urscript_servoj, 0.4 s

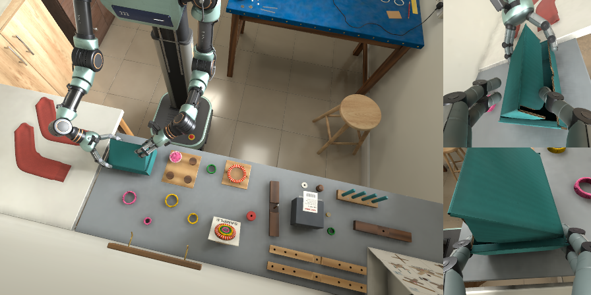R joints 29 1 58 42 -87 -1, 573 -87 39, 2 67 -74, 100 -2 0, 114, tips 0 -65 147, 12 66 147, -12 67 147. L joints 5 -1 94 52 -69 -19, 551 58 107, 44 -74 -50, -80 -8 -59, 53, tips 0 40 146, 12 -31 147, -12 -30 147. Torso joints 825. Base. Camera 885 445 1131, -38 -5 -92, -21 98 3
servoj([0.5099, 0.0103, 1.0167, 0.7414, -1.5244, -0.0174]) # right
rq_move(25) # right
set_thumb([0.000, -0.065, 0.147]) # right
set_index([0.012, 0.066, 0.147]) # right
set_middle([-0.012, 0.067, 0.147]) # right
servoj([0.0878, -0.0195, 1.6368, 0.9001, -1.2008, -0.3313]) # left
rq_move(147) # left
set_thumb([0.000, 0.040, 0.146]) # left
set_index([0.012, -0.031, 0.147]) # left
set_middle([-0.012, -0.030, 0.147]) # left
set_torso([0.825])
set_base([0.000, 0.000, 0.0000])

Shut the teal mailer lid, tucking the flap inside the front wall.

servoj([0.5139, 0.0088, 1.0087, 0.7432, -1.5292, -0.0276]) # right
rq_move(55) # right
set_thumb([0.000, -0.040, 0.150]) # right
set_index([0.012, 0.040, 0.150]) # right
set_middle([-0.012, 0.038, 0.150]) # right
servoj([0.1104, -0.0225, 1.5913, 0.9030, -1.2377, -0.3253]) # left
rq_move(170) # left
set_thumb([0.000, 0.034, 0.145]) # left
set_index([0.012, -0.025, 0.146]) # left
set_middle([-0.012, -0.024, 0.146]) # left
